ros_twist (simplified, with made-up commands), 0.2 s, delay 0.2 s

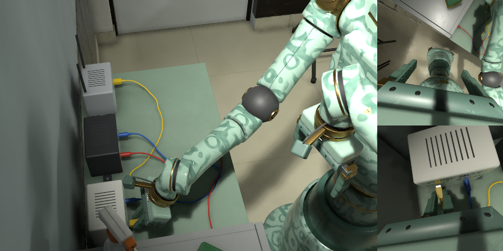R 646 -141 829, 48 -14 -86, -29 -96 0, 14. L 339 71 1152, 0 0 -100, 0 -100 0, 110. Base. Camera 775 387 1893, -28 -55 -79, -89 46 0

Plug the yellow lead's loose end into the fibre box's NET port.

right_twist: {linear: {x: 0.003, y: -0.004, z: 0.005}, angular: {x: 0.00, y: 0.09, z: 0.00}}
right_gripper: {position: 0.000}
left_twist: {linear: {x: 0.000, y: 0.000, z: 0.000}, angular: {x: 0.00, y: 0.00, z: 0.00}}
left_gripper: {position: 0.110}
cmd_vel: {linear: {x: 0.000, y: 0.000}, angular: {z: 0.00}}
